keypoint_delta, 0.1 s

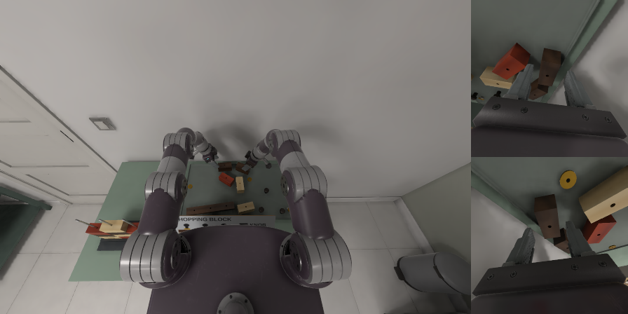R 67 853 553, -34 93 15, -41 0 -91, 56. L -117 846 568, 35 94 2, -11 2 99, 56. Base. Head 0 54. Camera 940, 0 81 58, 100 0 0

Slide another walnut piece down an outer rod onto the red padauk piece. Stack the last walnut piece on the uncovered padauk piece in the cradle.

R500500500 L513506503507498503504500503 B500500500 E501500
